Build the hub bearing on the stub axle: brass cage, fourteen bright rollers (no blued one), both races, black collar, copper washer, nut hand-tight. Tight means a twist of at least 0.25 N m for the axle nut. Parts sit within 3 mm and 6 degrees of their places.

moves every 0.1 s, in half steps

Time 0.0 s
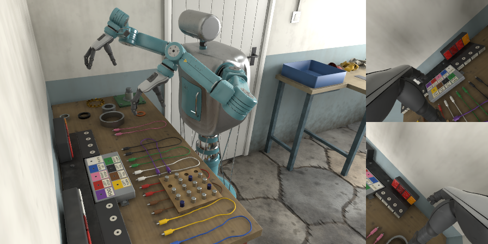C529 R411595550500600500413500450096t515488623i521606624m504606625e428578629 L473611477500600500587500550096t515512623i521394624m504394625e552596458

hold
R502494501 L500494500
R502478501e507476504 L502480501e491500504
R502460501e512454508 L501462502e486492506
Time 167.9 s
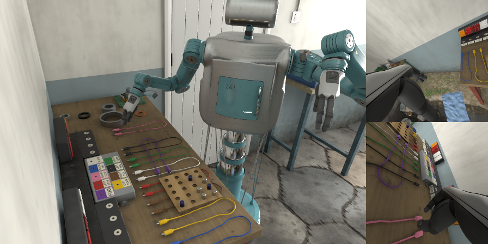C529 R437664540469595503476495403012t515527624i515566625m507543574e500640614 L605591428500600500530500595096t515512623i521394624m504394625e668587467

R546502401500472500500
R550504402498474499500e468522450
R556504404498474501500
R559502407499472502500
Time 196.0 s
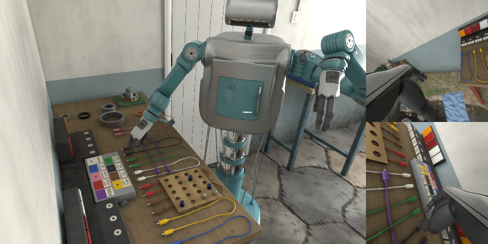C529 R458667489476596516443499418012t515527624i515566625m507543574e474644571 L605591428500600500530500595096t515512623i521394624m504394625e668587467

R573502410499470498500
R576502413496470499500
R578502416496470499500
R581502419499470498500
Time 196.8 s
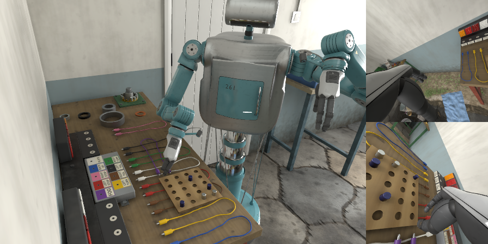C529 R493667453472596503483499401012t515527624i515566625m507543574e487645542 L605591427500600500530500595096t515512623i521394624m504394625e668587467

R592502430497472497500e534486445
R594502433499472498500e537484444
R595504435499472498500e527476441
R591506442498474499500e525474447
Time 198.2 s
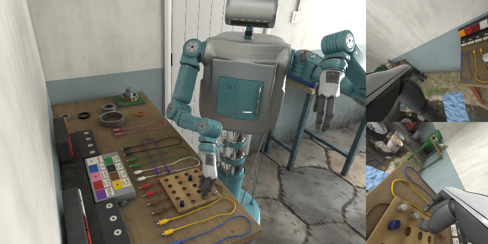C529 R524670432475596493514497401012t515527624i515566625m507543574e500638522 L605591427500600500530500595096t515512623i521394624m504394625e668587467

R508520502
R510526501
R508524500
R504516501
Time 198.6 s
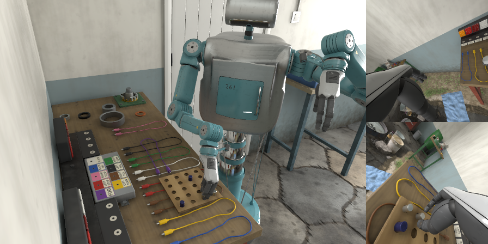C529 R526674432475596493514497401012t515527624i515566625m507543574e502639523 L605591427500600500530500595096t515512623i521394624m504394625e668587467

hold
hold
Rt500502500i500499500
Rt500505500i500496500
hold
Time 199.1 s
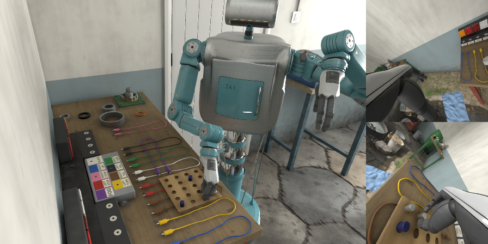C529 R526675432475596493514497401009t515530624i515564625m507543574e502639523 L605591428500600500530500595096t515512623i521394624m504394625e668587467

Rt500504500i500496500
Rt500501500i500499500
Rt501505499i501495499m500500499
Rt500500499i500499500m499500500
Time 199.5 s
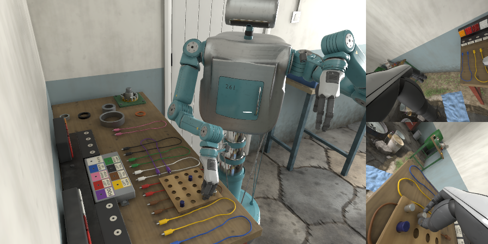C529 R526675432475596493514497401005t515533624i515562625m507543574e502639523 L605591428500600500530500595096t515512623i521394624m504394625e668587467

Rt500505499i500495499m500500499
Rt500509497i501491497m500500497
Rt501512496i502489496
Rt501511497m500500497
R499490502t501511497i502489497m500500497
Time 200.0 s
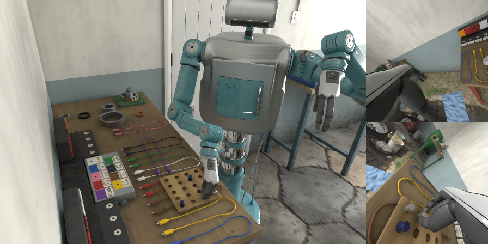C529 R526675432475596493514497401002t515534623i516560625m507543571e502639523 L605591427500600500530500595096t515512623i521394624m504394625e668587467

R495480505m500500497
R475476514500508500500m500500497
R451480528500516500500m500500497
R427486544500524500500e452508532
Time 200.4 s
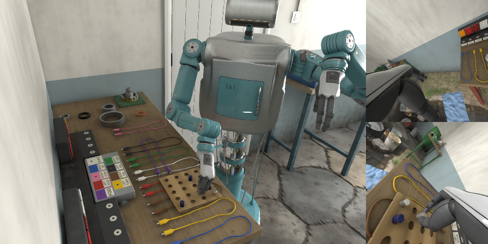C529 R521671435474597494509497400002t515534624i516560625m507544567e498640525 L605591427500600500530500595096t515512623i521394624m504394625e668587467

R414490557500530500500m500500497e443508542
R407492563502532501500
R407492565502532501500
R408494568500534500500m500501498
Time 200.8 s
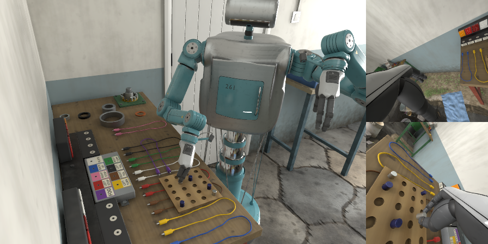C529 R502669448474597500486497401002t515534624i516560625m507544565e487642536 L605591428500600500530500595096t515512623i521394624m504394625e668587467

R410496570500534500500
R411496573502534501500
R413496575502534501500
R416496578500536500500
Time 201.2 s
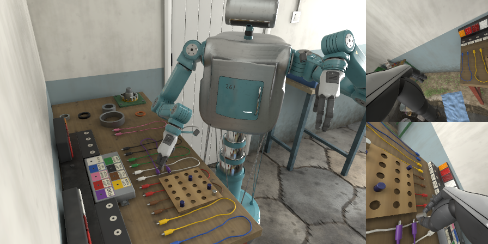C529 R483668464475597507462497407003t515534624i516560625m507545563e479644549 L605591427500600500530500595096t515512623i521394624m504394625e668587467

R420496579500536500500e466496561
R421496582502536501500
R422496584502536501500
R426496587502536501500
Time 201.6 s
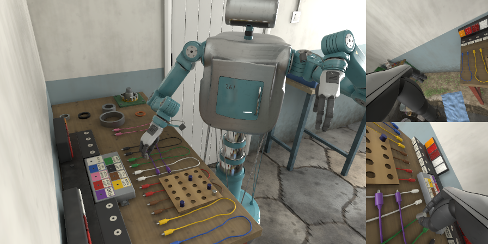C529 R466667482478597513439497421003t515534624i516560625m507545563e473643563 L605591427500600500530500595096t515512623i521394624m504394625e668587467

R427496590501536502500
R431498591501536502500
R432498593502536501500e481478569
R436496594500536500500e476470572
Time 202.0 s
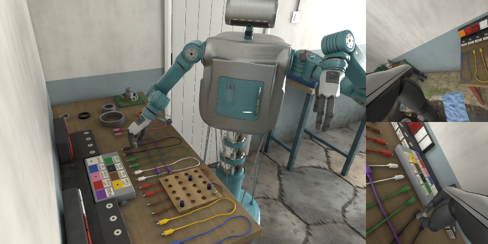C529 R453666499481597518423497437003t515534624i516560625m507545563e469639578 L605591428500600500530500595096t515512623i521394624m504394625e668587467

R440496597500536500500e486472571
R443496600502538501500e499478570
R447496601502538501500
R449496602502536501500
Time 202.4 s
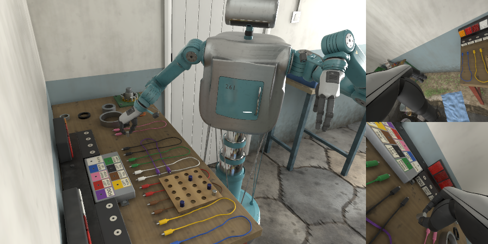C529 R439665523488597523407497463003t515534624i516560625m507545563e468634593 L605591428500600500530500595096t515512623i521394624m504394625e668587467

R452498605502536501500
R456498606502536501500
R460498607501536502500
R463498610501536502500
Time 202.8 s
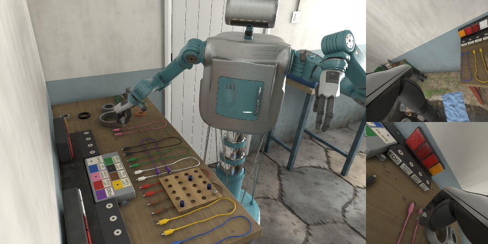C529 R430665546494597525401497489003t515534624i516560625m507545563e475632607 L605591428500600500530500595096t515512623i521394624m504394625e668587467

R467498611502536501500e538492548
R471498612500536500500e538490544
R473498611500536500500e539492540
R475498613502536501500
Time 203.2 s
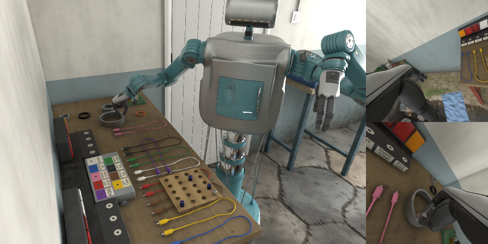C529 R424664570501597525401497515003t515534624i516560625m507545563e484631617 L605591428500600500530500595096t515512623i521394624m504394625e668587467

R479498612502534501500t502511497i501489496
R483500614502534501500
R485500614502534501500e532490526
R489498615502534501500e528486525
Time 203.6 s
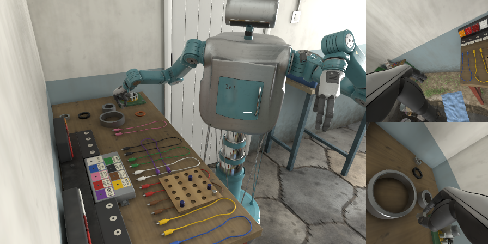C529 R420664594508597525408497540003t516534624i516560625m507545563e492630622 L605591428500600500530500595096t515512623i521394624m504394625e668587467

R492500616502534501500e527488522
R492502616502532501500e526500511
R495504613500532500500e523504506
R499506599500528500500
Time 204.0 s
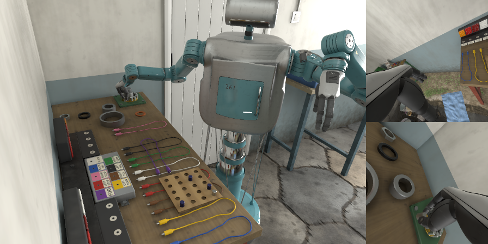C529 R419664616513597523419497558003t516534624i516560625m507545563e497629625 L605591428500600500530500595096t515512623i521394624m504394625e668587467

R502508584502522501500
R501510554502514501500
R500510529502508501500
R499506510
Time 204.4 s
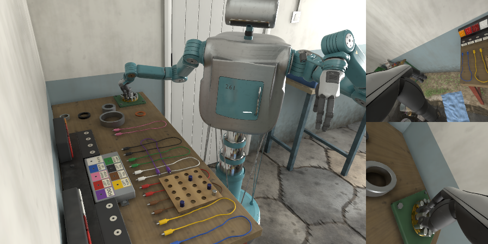C529 R419666632516596520429497570003t516534624i516560625m507545563e499628626 L605591428500600500530500595096t515512623i521394624m504394625e668587467

hold
hold
hold
hold
R502510501
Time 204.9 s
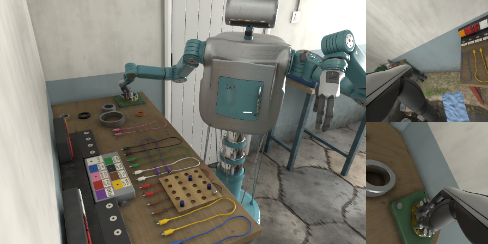C529 R419666632516596521429497570003t516534624i516560625m507545563e499628626 L605591428500600500530500595096t515512623i521394624m504394625e668587467

R502518501
R502518501
R500512500
R499506502
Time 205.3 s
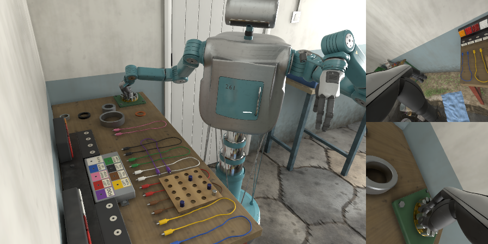C529 R420669632516596521429497570003t516534624i516560625m507545563e500629625 L605591427500600500530500595096t515512623i521394624m504394625e668587467

R500504506
R501504504
R499502502
R500504500
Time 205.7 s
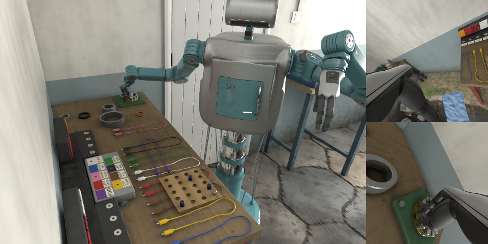C529 R420670633516596521429497570003t516534624i516560625m507545563e500629625 L605591427500600500530500595096t515512623i521394624m504394625e668587467

R499506498
hold
hold
Rt500511496
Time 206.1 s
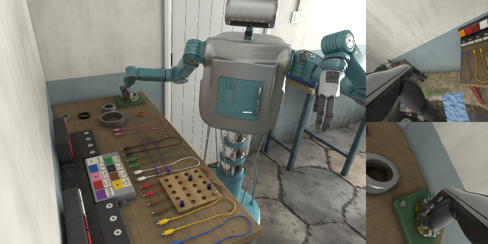C529 R420671633517596521429497570003t516534624i516560625m507545563e500630625 L605591428500600500530500595096t515512623i521394624m504394625e668587467

R500500500
Rt500508497i502492497
Rt500503499i500497499
Rt500499500i500501500
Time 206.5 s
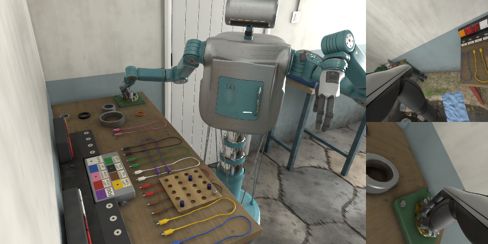C529 R420671633516596521429497570003t516534624i516560625m507545563e500630625 L605591428500600500530500595096t515512623i521394624m504394625e668587467

hold
Rt501498500i500502500
hold
R500498500t501497500i500502500
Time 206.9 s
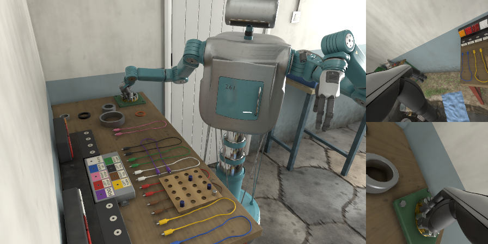C529 R420671633516596521429497570007t516532624i516562625m507545563e500630625 L605591428500600500530500595096t515512623i521394624m504394625e668587467

R500490500t500497500i500502500m500500502
R499480496t499497500i500503500m500499505
R500480477500494500500m500499504
R499484452500488500500m500499507
